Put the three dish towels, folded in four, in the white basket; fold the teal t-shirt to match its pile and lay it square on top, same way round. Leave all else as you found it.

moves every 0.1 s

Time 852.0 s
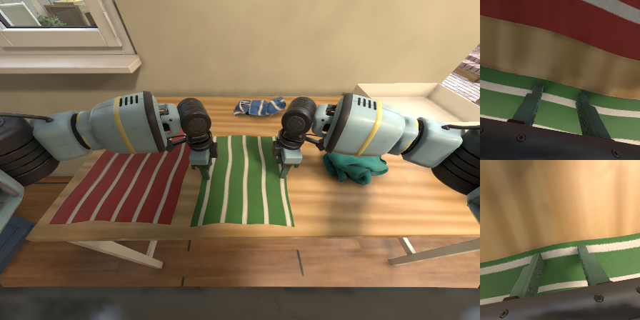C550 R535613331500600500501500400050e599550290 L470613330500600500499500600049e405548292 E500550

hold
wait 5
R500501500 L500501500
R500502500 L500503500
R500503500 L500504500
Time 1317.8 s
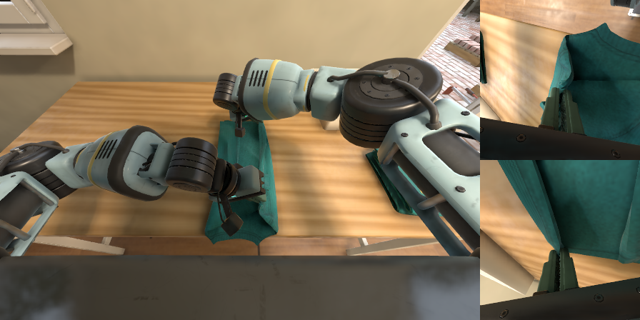C555 R518604365550577540414550510003e549538299 L512599289560580508420560501005e403568287 E500555

R495503500501501494500 L493504500499500493500
R497503500501501495500 L495504500499500494500
R497502500501501496500 L496504500499501496500
R498501500
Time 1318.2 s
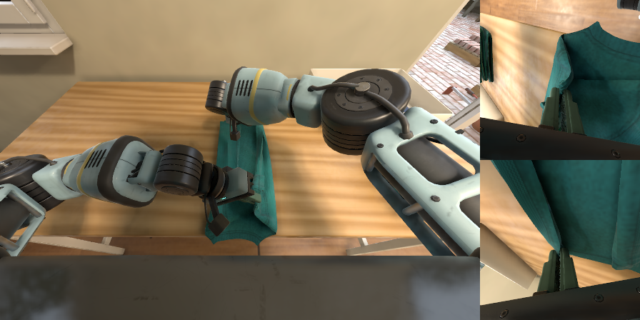C555 R516605365556572540418557512003e543541298 L510601289566574506425567500005e397571282 E500555

hold
hold
hold
hold
hold
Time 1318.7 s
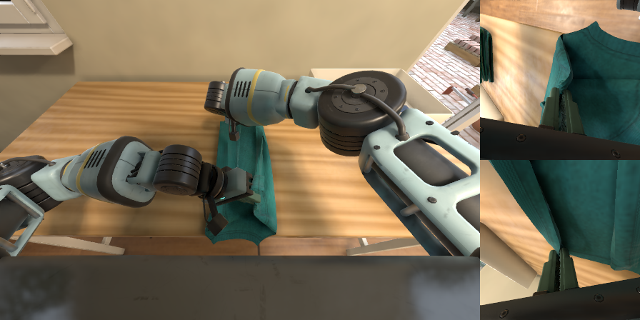C555 R516605365556572541419557512003e542541298 L509601289567574506425567500005e397571282 E500555

hold
R500502500500500499500 L497503500499500497500
R500503500500501498500 L495505500498501496500
R499504500 L494506500499501497500
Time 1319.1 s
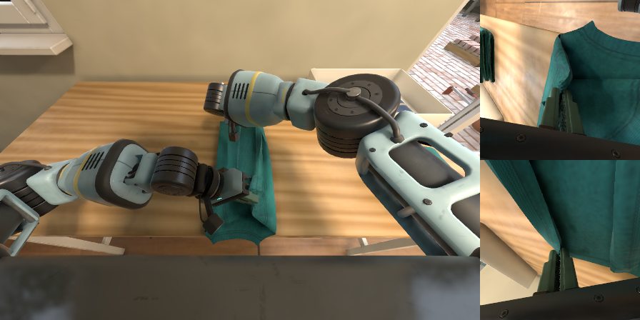C555 R516606365557571540419558512003e541542297 L508603289569572504428569500005e394572280 E500555

R499503500500500499500 L495506500
hold
hold
hold
hold
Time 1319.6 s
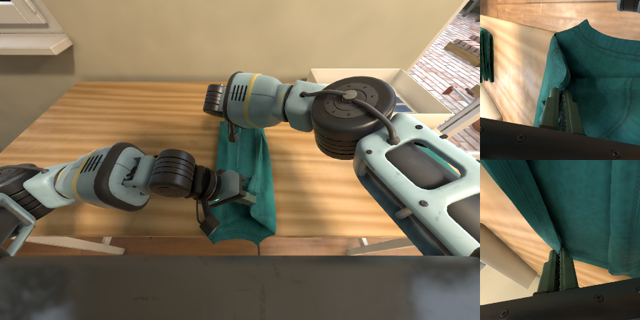C555 R516606365558571540420558512003e541543297 L507604289570572504428570500005e393573278 E500555

R498498500500500500519e496496499 L498499500499500500517
R496496500 L495498500500500500518
R495496500 L495497501
R496498499 L495498500
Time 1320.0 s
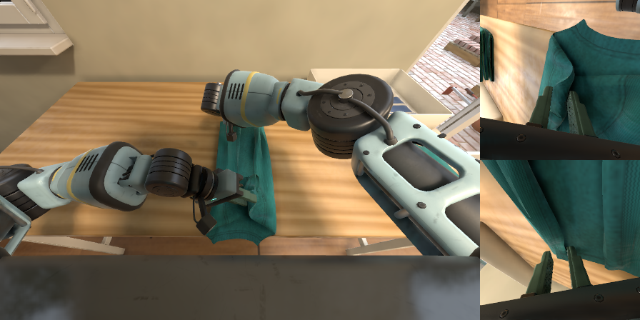C555 R514605366558571540420558512022e539542297 L506604289570572504428570500023e391573277 E500555

R495497498499500502500 L493498500
R491496496499499505500 L490498500499500501500
R488492494499498508500 L485495500499500502500
R487488493498498512504 L481492500500500504500
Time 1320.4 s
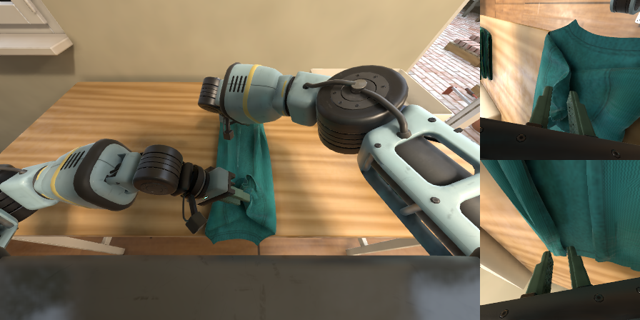C555 R510602363550577540414551510022e541539297 L500602289568573504427568500023e388570275 E500555

R490484492497498514500 L480487500501500508500e490480502
R494481492497498515503 L481483500500500511500e497475508
R500478492497498516500 L485481501500500514500e505473514
R504479493497497515500 L488481501500500514500e511474516
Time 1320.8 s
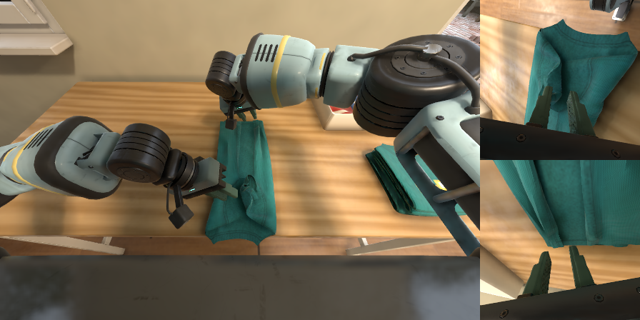C555 R508595360533587538406533505028e554531299 L493595289557582504418557500023e386561278 E500555

R504488496498498509500 L494487500500500509500
R501496498
R498500500500500501500 L499500500500500501500
R499500500
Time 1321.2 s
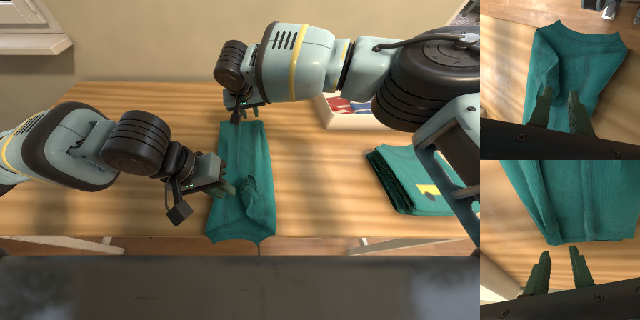C555 R509592359524590537403525503028e561529300 L491591289550587504413550499023e388556281 E500555

hold
hold
hold
L506500499500502503500
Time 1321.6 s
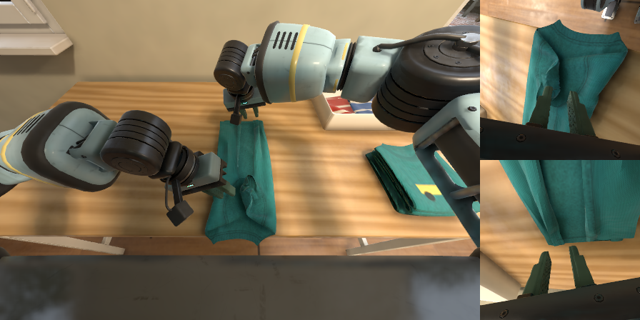C555 R509592359524590537403525503028e561529300 L492591289549587504413549500023e388556281 E500555

L513500498501504506497
L517500497502506510500
L519500497502507512500
L520500496502507513500
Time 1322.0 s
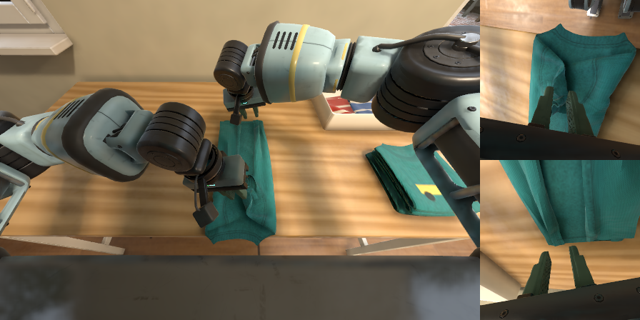C555 R509592359524590537403525503028e560529300 L499591287536593502407535509020e401553290 E500555

L520501496503508514500
L519503496503509513500
L517505496502509513497
L515506496501508513500
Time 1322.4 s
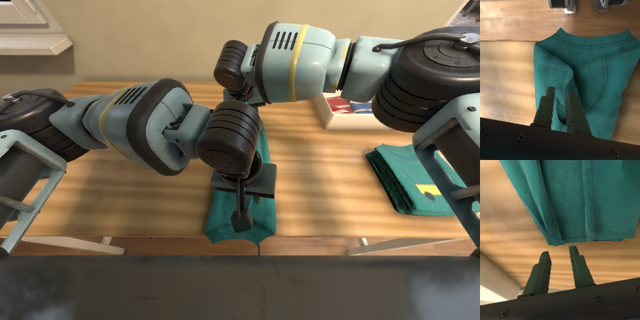C555 R509592359524590537403525503028e560529300 L506593286518598501404518521017e421547297 E500555

L514507497501509513500
L512509497501509513500
L510510497501508512500
L508512498501506508500
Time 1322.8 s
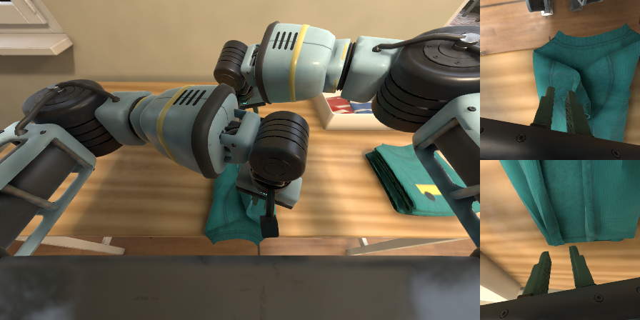C555 R509592359524590537403525503028e560529300 L512597284498600501406497534017e437544299 E500555

L506513499501503504500
L503513499e505501500
L501513500e501502500
L500511500500500500500e499505500
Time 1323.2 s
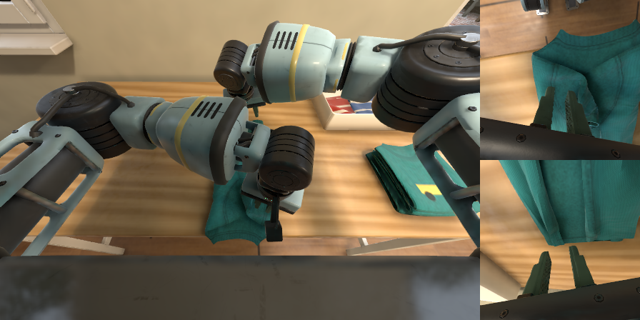C555 R509592359524590537403525503028e561529300 L514603284495600502407495536017e441545299 E500555

L500510499e501508499
Le499503500
L500502500
hold
hold
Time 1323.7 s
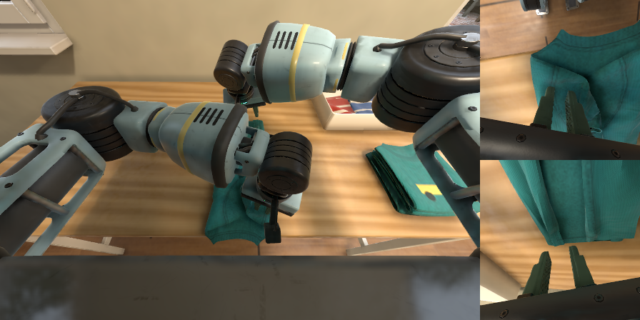C555 R509591359524590537403525503028e561529300 L514605284495600502407495536017e441547299 E500555

hold
L500501500
L500502500
L500503500
L500504500
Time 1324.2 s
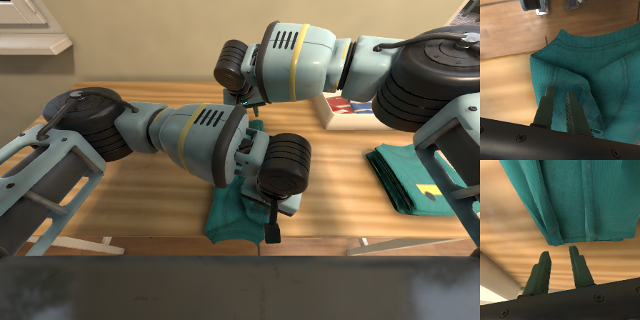C555 R509591359524590537403525503028e561529300 L513605284495600502407495536017e441547299 E500555

L500505500
L500505500
L500505500
L500505500
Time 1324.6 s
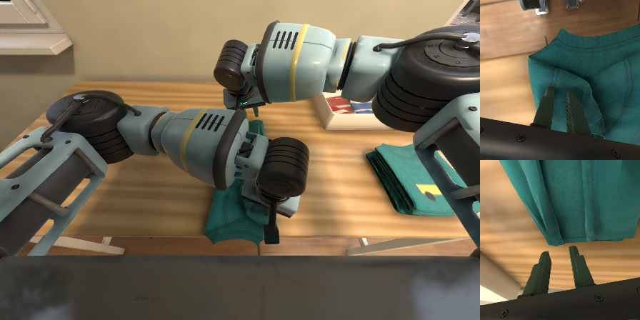C555 R509591359524590537403525503028e561529300 L513608284495600502407495536017e441548298 E500555

L501505500500501500497
L501505500500501500496
L500504500
L500500500500500500503
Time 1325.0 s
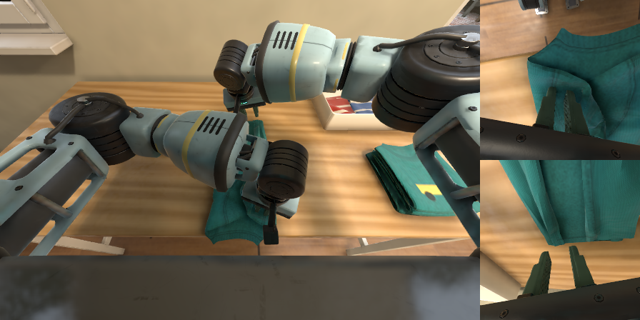C555 R509591359524590537403525503028e561529300 L514609284495600502407495537014e441549298 E500555

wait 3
L500500500
hold
hold
L500501500
L499501500500500500510
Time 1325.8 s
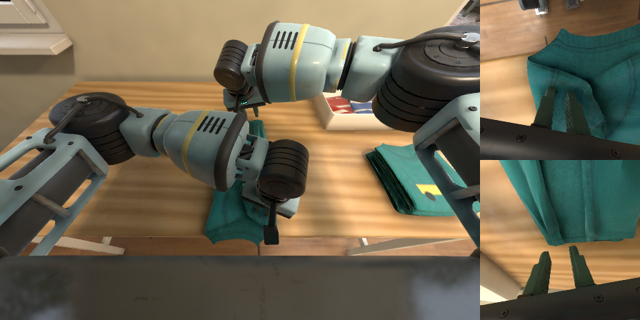C555 R509591359524590537403525503028e561529300 L514609284495600502407495537016e441549298 E500555

L497501501
L496501502500500500517
L495501502
L495501502500500500512
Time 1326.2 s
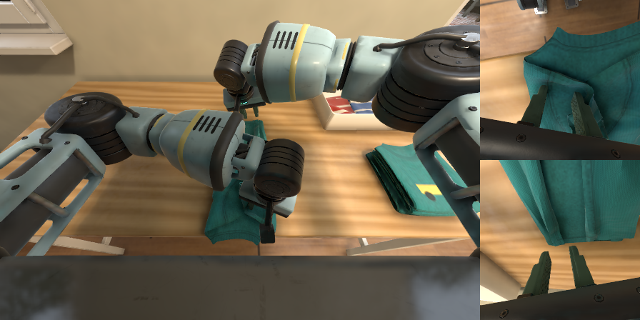C555 R509591359524590537403525503028e561529300 L512609285495600502407495537042e439549298 E500555

L494501502
L494501502500500500511
L494501503
L495501503500500500511
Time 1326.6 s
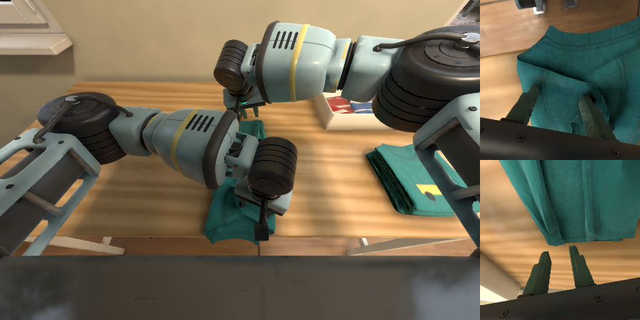C555 R509591359524590537403525503028e561529300 L510609286495600502407495537065e437549298 E500555

L494501503
L494501502500500500511
L494501502
L494500502500500501510
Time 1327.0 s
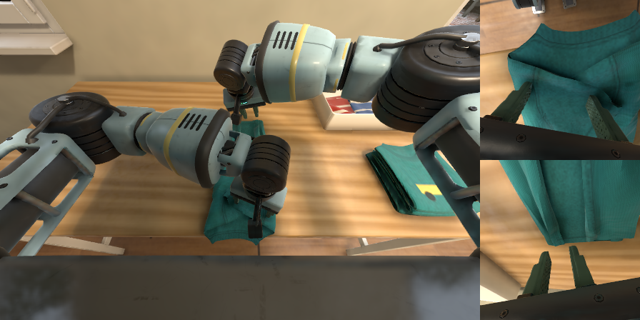C555 R509591359524590537403525503028e561529300 L507609287496600502407495537087e434549298 E500555

L494501503
L495501503500500500510
L495501503
L495501502500500500511
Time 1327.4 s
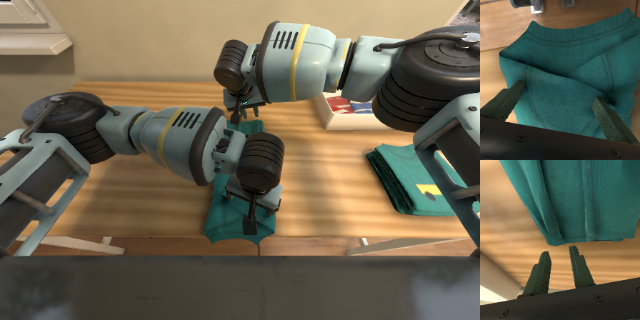C555 R509591359524590537403525503028e561529300 L505609288496600502407495537100e432549298 E500555

L494501502
L495501502
hold
L498501501
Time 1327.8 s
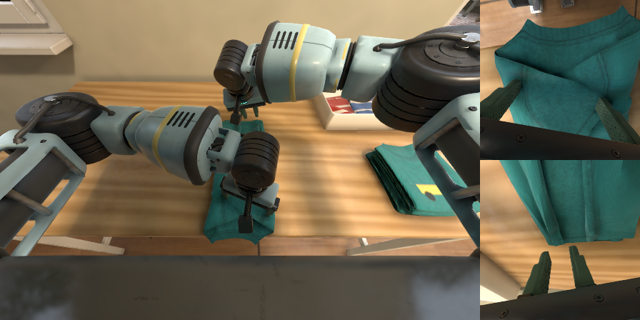C555 R509591359524590537403525503028e561529300 L503609288496600502407496537110e430549298 E500555

hold
hold
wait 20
R502499500499498500500 L500495500
R504499500498495501503 L499489501
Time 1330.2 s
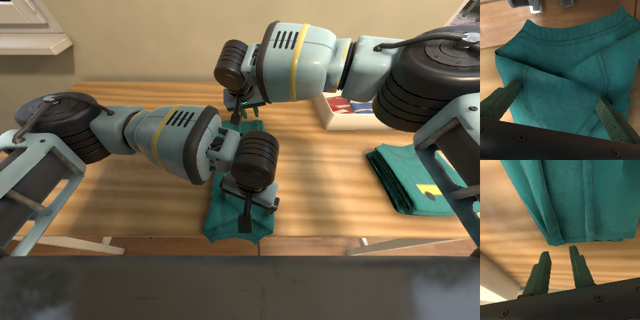C555 R509591359524590537403525502028e561529300 L503608288496600502407495537110e430549298 E500555

R506498501496491501500 L498485503
R508499501495489501500 L496483505500501500491
R510499501495487501500 L492483511500505499500
R511499501494485502500 L488484516500510497483
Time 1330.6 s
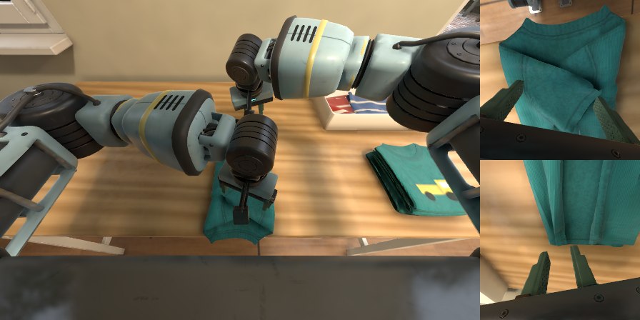C555 R513591359517593534404523485031e567529299 L501601291496600502408496540101e427545298 E500555

R511500501494484502500 L485486520500513495500
R512500501495484501503 L483487522499513495492
R511500501495484501500 L483488523499513496500
R511500501494484502500e514501498 L484489525500513496492
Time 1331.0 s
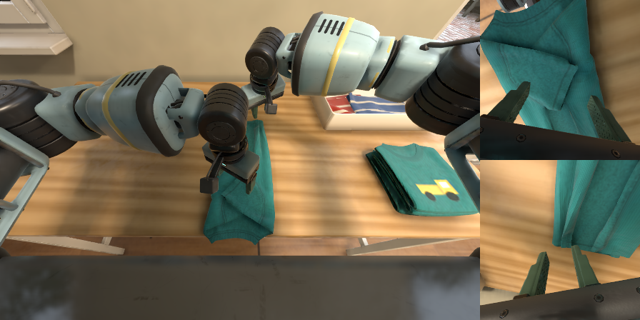C555 R517591359507596529410518460034e576530299 L494595300504600501418503557084e415543296 E500555

R510501501495484502500e513502498 L485491527501513496500
R507500502496484502500e511504498 L485493529501514496494
R504501502496483502500e508503498 L486495532502514496500
R503501503497483503504e508504498 L487497534502514496494
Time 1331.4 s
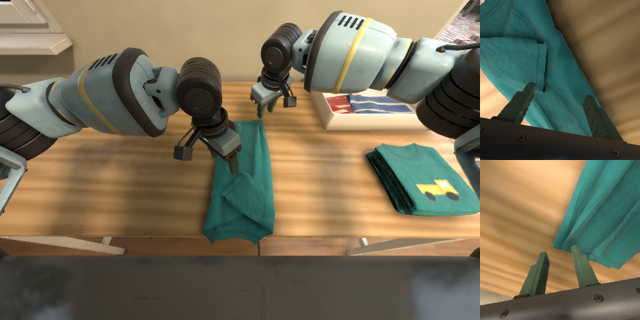C555 R521591360497598522423512438034e580531298 L487591313511599501432507573070e407543293 E500555

R502501503498484503500 L488499535502514496500
R502502502497484503500 L489499536503514496493
R501501503497483502500 L489499536503514496500
R501502502497483502500 L489499536503515496494
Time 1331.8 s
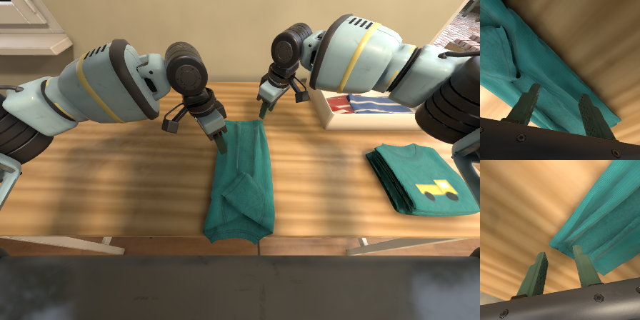C555 R521591361488598516440505420038e582535298 L482591328517599501449508586057e404544292 E500555

R501502502498484503500 L490500535502515496500e502499501
R501503502498484503503 L492501534503514496497
R499504503499483503500 L496503534503513496500
R496506503500483503500 L499506533503513497500
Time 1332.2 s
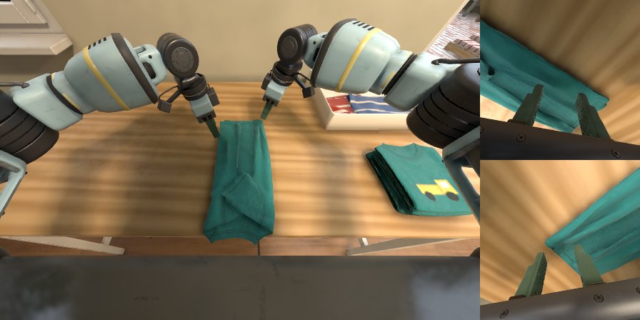C555 R521592362480598509462500407041e581538298 L478591343524597500469507595048e407545293 E500555

R495507503500484504500 L502508532504512497500
R495509503501484504500 L505509531504512497495
R495508503501483504500 L506509530504512498500
R495508503501484504500 L507509528504512498500
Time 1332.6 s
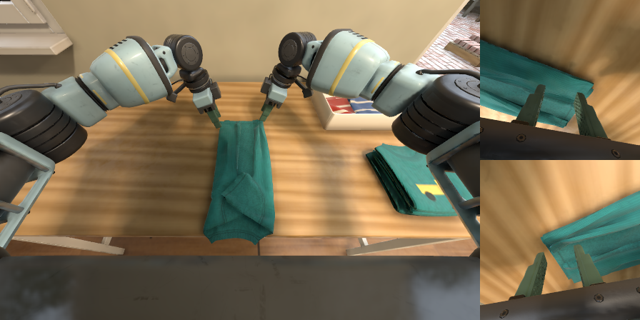C555 R519596364473596503487499401041e578542299 L479595357528596500487504599043e417547296 E500555

R495506503501487503500e491503501 L506508524503509498500
R497506502501491502500 L504507519503506498500
R498503501501495501500 L502503511502504499500
L501501504
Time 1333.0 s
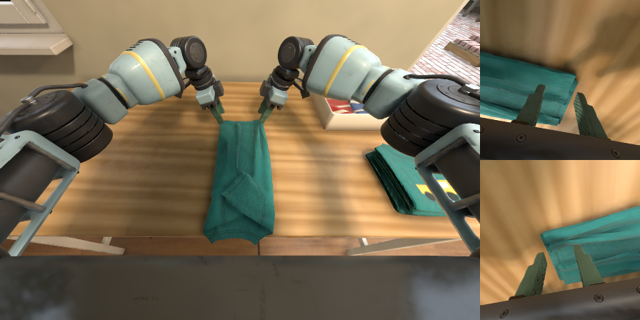C555 R518598365469595500502500400041e575544299 L481598365530595500498501600043e426548298 E500555

hold
hold
R500502500 L501503500
R500505500 L502506500500500500497
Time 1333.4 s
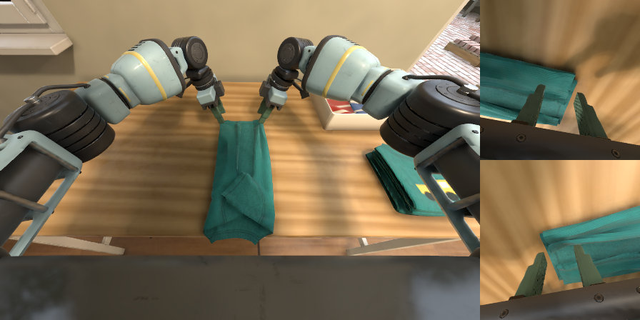C555 R517599364469595500502500400041e575544299 L481599365530595500499500600043e427548298 E500555

R499509500 L503509500
R498511500 L504511500
R498512500499500499500 L504512499
R498512500 L504511499
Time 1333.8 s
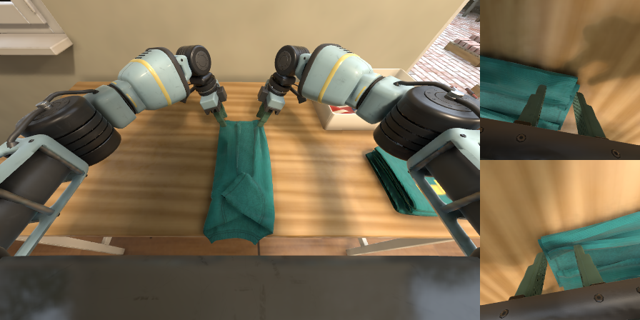C555 R517604364470595499502499400041e574546299 L483603365530595500499500600040e428551298 E500555

R499509500 L503509500
R499506500 L502507500
R499503500500501500497 L501504500
R499501499500501500509
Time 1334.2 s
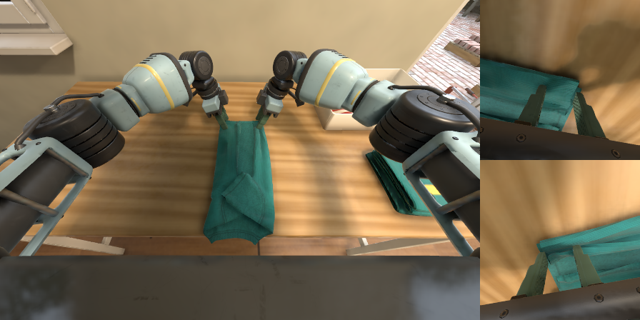C555 R516606364470595499501499400039e573548299 L484606365530595500499500600040e429552298 E500555

hold
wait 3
R500501500
R500502500 L500501500
R500503500 L501502500501499499500
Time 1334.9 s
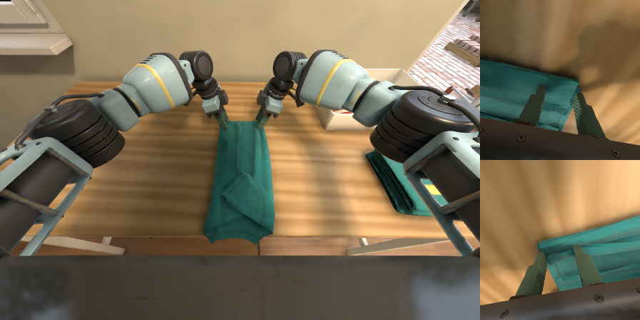C555 R516606364470595499501499400040e573548299 L484606365530595500499500600040e429552298 E500555

R500504500 L501504500
R499504500500499501500 L500504500500500500500
R499504500 L501504500
R500504500 L501504500500500500497
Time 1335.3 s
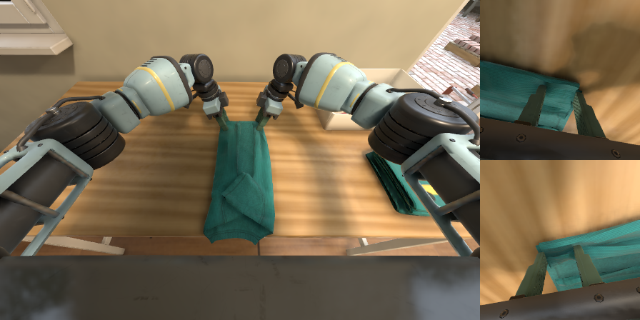C555 R516608364469595499502499400040e573549299 L484608365531595501498500600040e429553298 E500555

R500505500 L501504500500500500509
R499505501 L500504500
R500500500 L500500500
hold
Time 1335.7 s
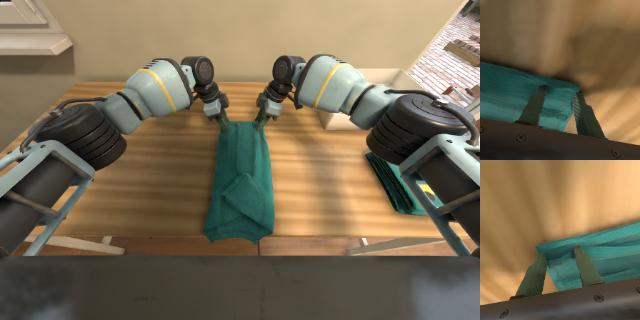C555 R516608365469595499502500400040e573550299 L484608365531595501498500600039e429554298 E500555

hold
hold
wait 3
R500502500 L500501501
R499503500 L501503501
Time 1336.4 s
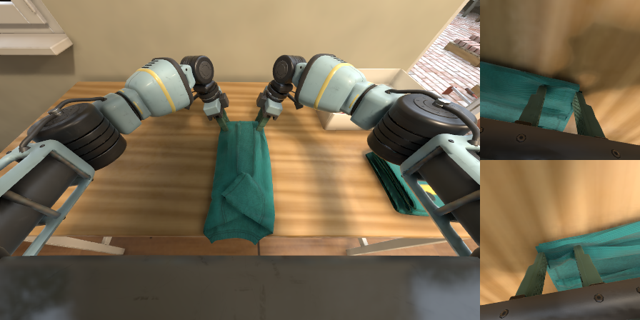C555 R516608364469595499502500400040e573550299 L484608365531595501498500600039e430554298 E500555

L502504500
R499503500 L501505500
L501505500
R499504500500500500490 L501504500500500500490
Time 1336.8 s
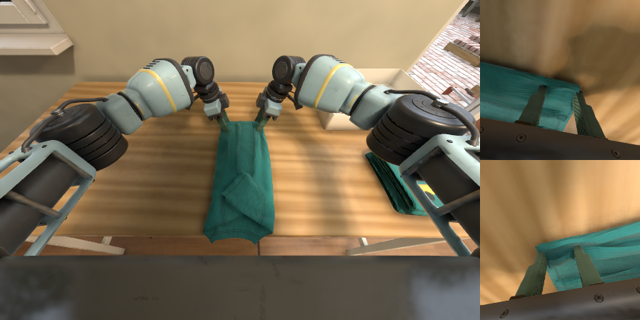C555 R516609365469595499502500400040e572550300 L484609365531595501498500600039e430554298 E500555

hold
L501505500
hold
R500504500500500500491 L500505500500500500492
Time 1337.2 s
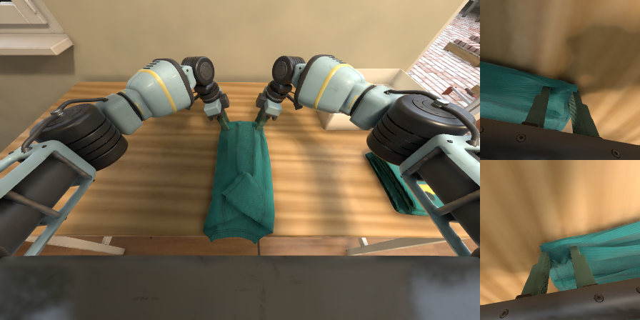C555 R516609365469595500502500400023e573550300 L485609365531595501498499600023e430554298 E500555

R500505500
hold
R500504501
R500504501499500499491 L500505500499500500490
R500505501
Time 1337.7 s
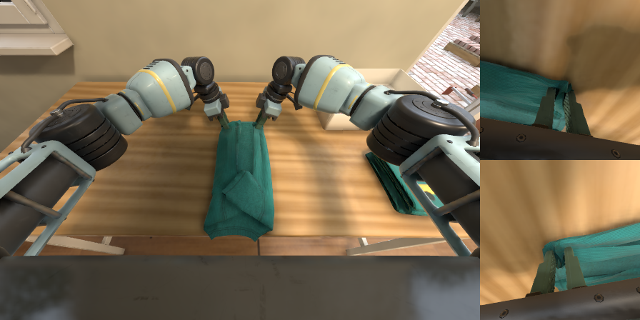C555 R515609365469595500501500400013e572550300 L485609365531595501498499600012e430554298 E500555

R500505501500500500500
hold
R500504501500500500494 L500505501500500500494
R500504501500500500494 L500505501500500500494
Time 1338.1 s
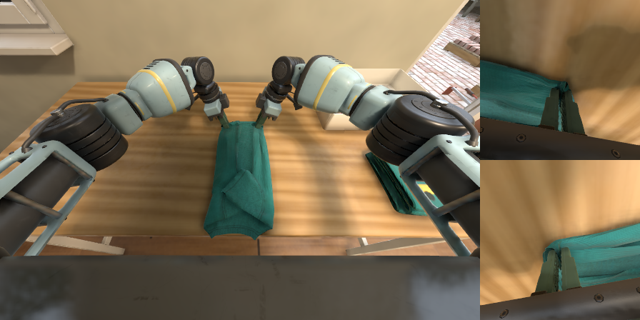C555 R515609365469595500502500400005e572550300 L485609365531595501498499600004e430554298 E500555

L500505500
hold
R500505501
hold
hold
hold
hold
L500506500
hold
L500505500
hold
hold
hold
hold
hold
hold
hold
L501506500
hold
L500505500
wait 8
L500506500
hold
hold
L500505500
hold
hold
hold
hold
hold
L500506500
hold
hold
L500505500
hold
hold
hold
hold
L500506500
hold
hold
L500505500
hold
hold
hold
R500499501 L500499500
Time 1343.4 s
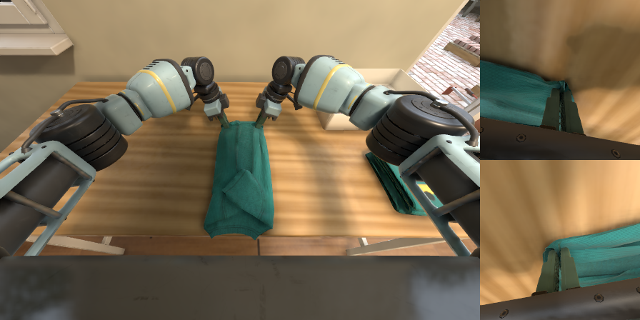C555 R515609365469595500502500400005e572550300 L485609365531595501498499600004e430554298 E500555

R500492500 L500493500
R500486500 L500486500499500501495
R500481500500500499500 L500480499
R500479499501500499500 L501477499501501500500
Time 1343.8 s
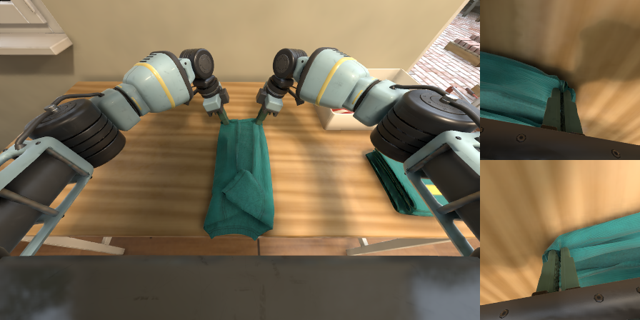C555 R516604364469595499502500400005e573547299 L485605365531595500498500600002e430552298 E500555

R499478499502500500500 L500478499502501500500
R500477499502500500500 L499478499502500500500
R500477498502500500500 L500477498502500500500
R500477496502500500500 L500478496502500500500
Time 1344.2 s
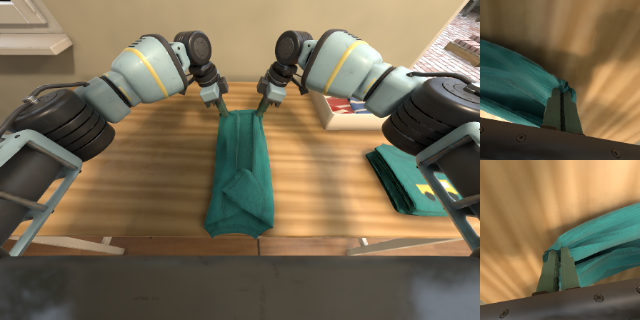C555 R515593364470595503502503400005e576543299 L485593364530595503499497600002e427548298 E500555

R500479494502500500500e512486497 L500479494503500500500
R500480492503500501500 L499481492503500500500e485490498
R499481489504500500500 L499481489503500500500
R499482487504500500500 L500482487503500500500
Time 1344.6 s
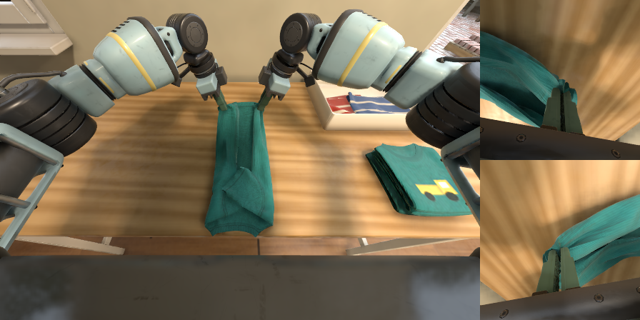C555 R515586361469595506502507400005e582537298 L485586362530595507498493600002e420543297 E500555

R500485485503500500500 L500485484503500500500
R500486484503500500500 L500486483504501499500
R499488482503500500500 L499488482504501500500
R499490481503500500500 L499490481503500500500
